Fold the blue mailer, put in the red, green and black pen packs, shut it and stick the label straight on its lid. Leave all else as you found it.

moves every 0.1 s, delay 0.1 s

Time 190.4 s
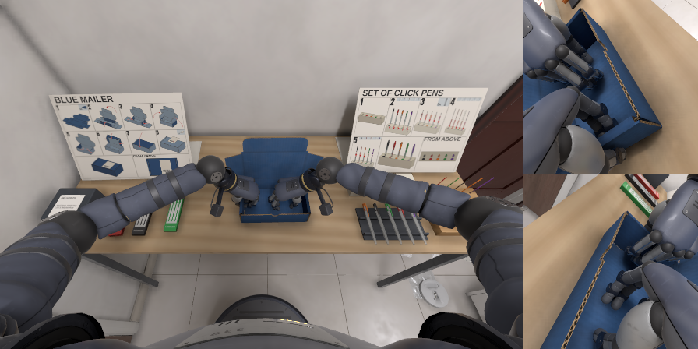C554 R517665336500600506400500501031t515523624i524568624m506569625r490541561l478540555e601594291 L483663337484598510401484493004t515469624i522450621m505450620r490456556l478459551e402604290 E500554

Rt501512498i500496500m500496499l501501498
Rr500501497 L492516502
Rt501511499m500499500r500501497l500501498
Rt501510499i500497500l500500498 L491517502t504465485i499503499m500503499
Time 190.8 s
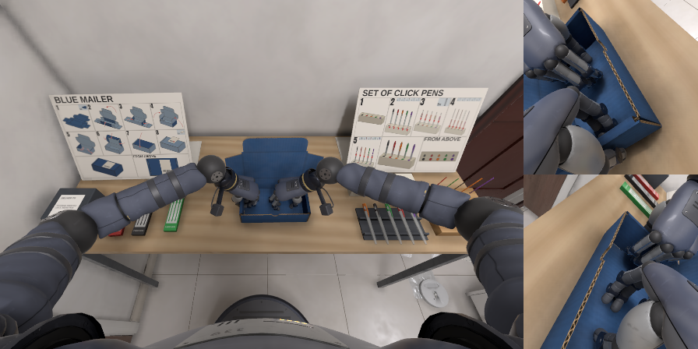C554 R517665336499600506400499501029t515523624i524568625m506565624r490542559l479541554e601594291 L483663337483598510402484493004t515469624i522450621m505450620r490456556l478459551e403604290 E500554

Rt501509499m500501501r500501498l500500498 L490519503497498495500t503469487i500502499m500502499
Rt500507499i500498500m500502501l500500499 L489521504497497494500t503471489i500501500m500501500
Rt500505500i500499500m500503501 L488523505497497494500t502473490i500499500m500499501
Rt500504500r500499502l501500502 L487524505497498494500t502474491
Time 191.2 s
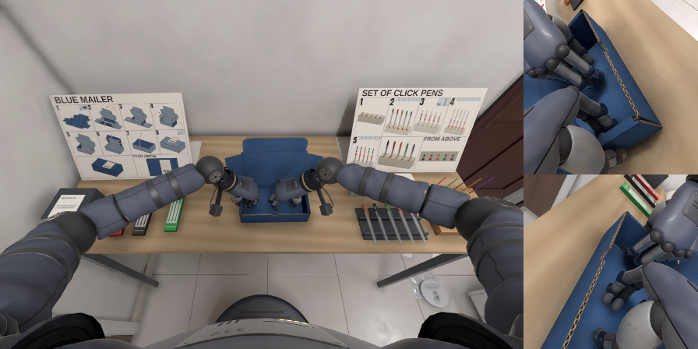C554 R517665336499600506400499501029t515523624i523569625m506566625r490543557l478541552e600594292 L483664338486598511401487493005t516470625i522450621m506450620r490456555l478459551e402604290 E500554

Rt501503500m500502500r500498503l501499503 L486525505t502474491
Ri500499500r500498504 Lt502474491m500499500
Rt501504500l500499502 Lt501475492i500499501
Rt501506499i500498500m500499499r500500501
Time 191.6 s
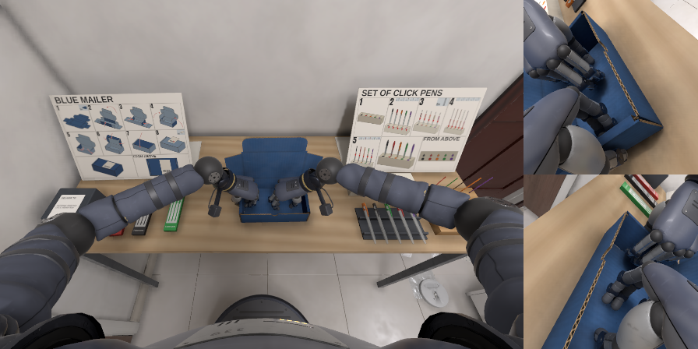C554 R516665337499600506400499501030t514524624i523569625m506568625r490541560l479540554e600595292 L483664338487598512401488494007t516471625i522449621m506448621r490456555l478459551e401605289 E500554

Rt502510499i500496500m500497499r500501498l500500499 Lt502469488i500502499m500502499
Rt502511498m500496499l500501498 L486524504495497496500t503461483i499507497m500506497
Ri500495499r500501497 L485524504t504460482
Rt502510499i500495500m500499500r500501497l500501498 L485524504495497497500
Rt501508499i500496500m500501501l500501498 L484524504
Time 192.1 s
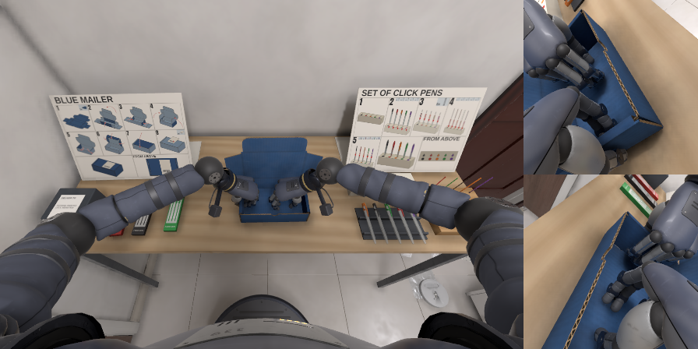C554 R516665336499600506400499501028t514524624i523569625m506565624r490542558l478541553e600595292 L483664338486598512401487493005t516470625i521451621m506450620r490456555l478459551e401605289 E500554

L484526504495497497500
Rt501505500i501498500m500502501 L483529504495497497500
Rt501504500m500502500r499500501l501499501 L483531503495497498500
Rt501502500i501499500m500503500r500499502l501499502 L482532503
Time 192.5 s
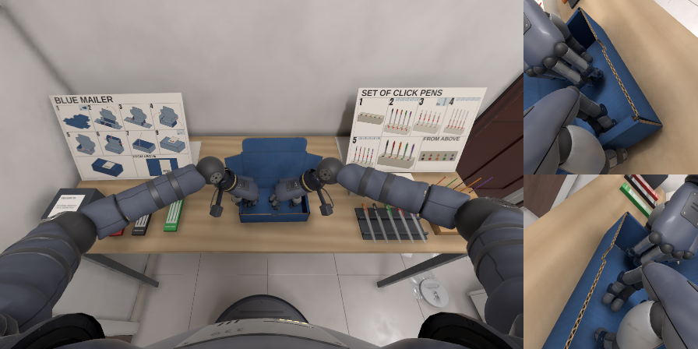C554 R516665336499600506400499501028t514524624i523569625m506566625r490543556l478542551e600595292 L483664338484598512401485493004t516469625i521451621m506450620r490456555l478459551e402605290 E500554

Rr500499503l501499503
Rr500499504l500499503 L482532503
Rt501504500i501498500m500499500
Rt502509499i500496500m500497499r499500500l501500500
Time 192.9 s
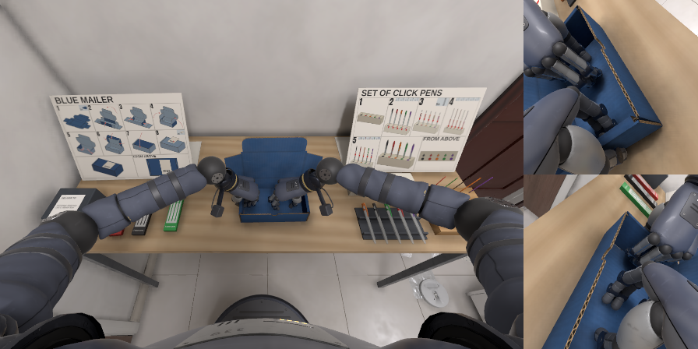C554 R516665337499600507400499501030t514524623i523569625m506569625r490541560l479540554e600595292 L483664339483598513402483493004t516469624i521451621m506450620r490456554l478459551e402605291 E500554

Rt502511499i500495500m500496499r500501497l501501498 L483530503t502474491i500503499m500502499r500500501
Rt502510499 L485524503494497494500t500494499i500501500m500501500
Rt502509499i500496500m500499500r500501497l500500498 L487517503495497493500t500501500i500499500m500499500
Rt501506500i501497500m500502501l500501498 L488510504496498492500e489499492
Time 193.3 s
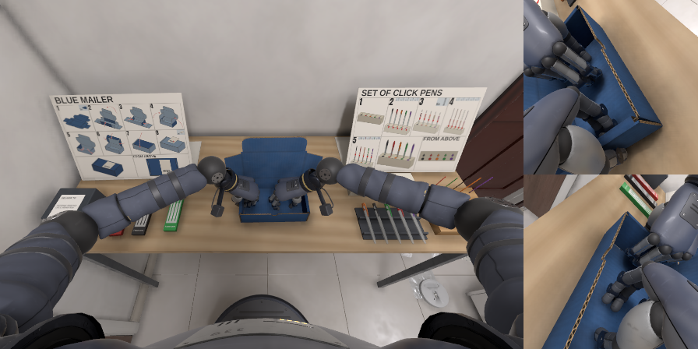C554 R516665336499600506400499501028t514524624i523569625m506565624r490542558l479541553e600595292 L483664338483598512402484493005t516470625i522451621m506450620r490456554l478459551e402605290 E500554

Rt501504500i500499500l500500499 L490504504496498493500
Rt501503500i500499500m500503501r500500501l500500501 L491498504497498494500
Rt501501500r500499503l501499502 L494493504498498495500m500499500
Rm500502500r500499504l501499503 L498490503t499494499i502491504m500493505r500504511l501502508
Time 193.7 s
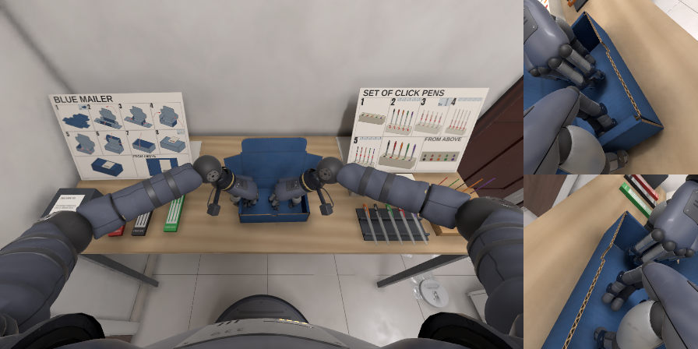C554 R517665335499600506400499501028t515524624i523569625m506567625r490542557l478541552e601594290 L483663337488599509401489493009t516472625i522449622m506448620r490456555l478459551e401603288 E500554

Rt501501500i500501500l501499503 L501490503499499497500t499490498i501494502m500496503r500503509l501502507
Rt501503500i500500501r500499502 L502494503t500487497i501497501m500499502r500501505l501501503
Rt501506500i500499501m500498500r500500501 L502499503t499498500i501498501m500497501r500500502l500500502
R505520498t501510499i500497500m500496499r500500498l500501499 Lt499498500i501498501r500500502
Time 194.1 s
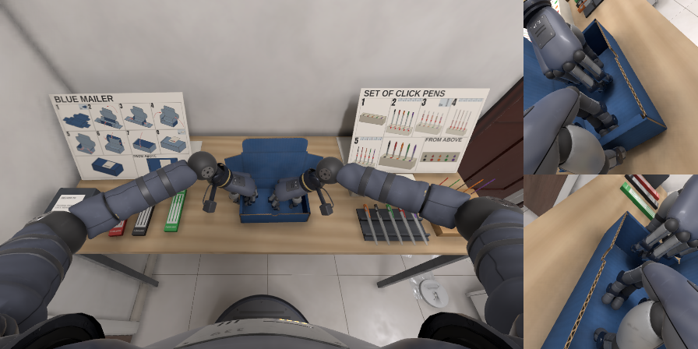C554 R517665335499600506400499501030t515523624i523568624m506569625r490541561l479540556e602594290 L483659337492599508401492492010t515467624i523442624m506443624r490459563l479461558e400602288 E500554

Rt501512498i500497500l500500498
Rt501509499i500498500m500499500r500500497l500500498 L502497503t500502499i500494500m500494500r500500502
Rt501506499i500498500m500501500r500501497l500501498 L500485503i500495500m500495500
R503520498t501504500i500499500m500502501r500501498 L496474502499500501500t500501499
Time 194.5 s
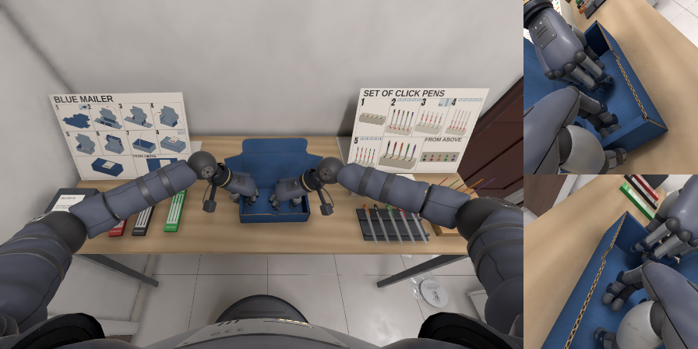C554 R517665335499600506400499501028t515524624i523569625m506565624r490541559l479540554e602594290 L483658337492599508401493491016t515470625i524439625m506439625r490459565l478461559e399602288 E500554

Rt501502500m500502500r500501500 L492473502496500503500
Rr500500502l501499501 L489481503493501504500
R504520498t501503500m500501500r500499503l501499502 L489497504493502504500
Rt501505500i500499500 L491510503494501503500
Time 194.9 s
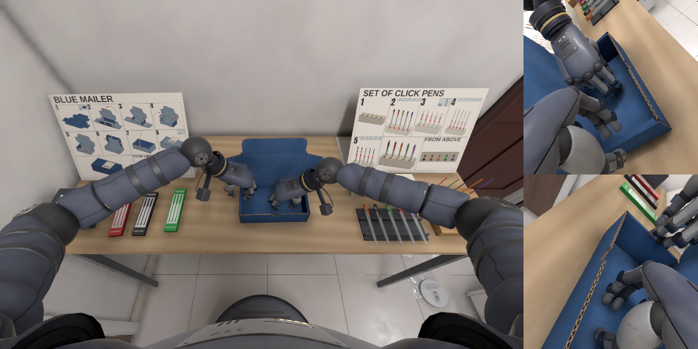C554 R517665336499600506400499501029t515524624i523568624m506567624r490542558l478541553e601594291 L480647337489599504401489492021t515471624i524436625m506436625r490459566l478461559e397598291 E500554

Rt501509499i500497500m500498500r500500499l500501500 L495513502
Rt501510499i500496500m500497499l500501498 L497512503
Rr500501497 L496515502m500499501
Rt501508499i500496500m500499500l500501498 L495517502
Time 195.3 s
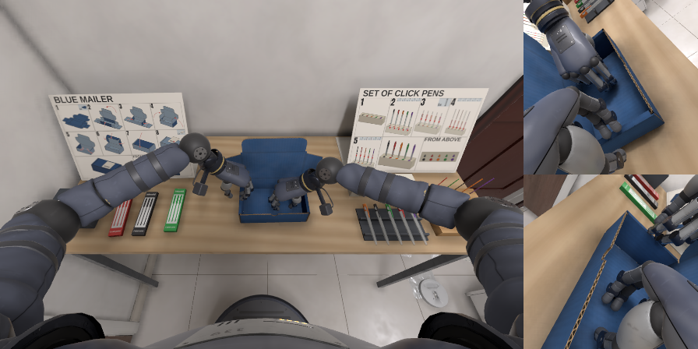C554 R517665336499600506400499501028t515525624i523569625m506566624r490542559l479541554e601594291 L478649337488599499401488494020t515471624i524436625m506437624r490459566l478461559e398597291 E500554

Rt501506500i500497500m500501501r499501498 Li500498501m500497502
Rt501504500i500498500m500502501
Rt501502500i500499500m500502500r500500501l500499501 L494515503499500503500i500497502m500495503
Rt501501500m500502500r500499502l501499502 Li500496502
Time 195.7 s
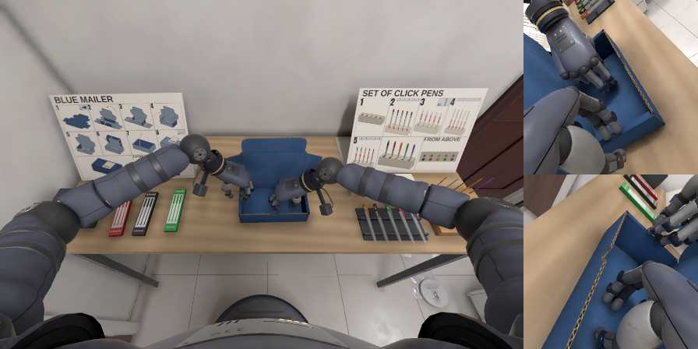C554 R517665336499600506400499501028t514525624i523569625m506566624r490543557l478542552e601595291 L478649337489599500401489494019t515471624i524437624m506438624r490459566l478461559e397598291 E500554

Rm500502500r500499503l501498503 Lm501494503
Rt501502500m500501500r500499503 Li500495502m501494503
Rt501506500i500497501m500498500r500500501 L494516503m501493504
Rt502510499i500496500m500496499r500501499l500501499
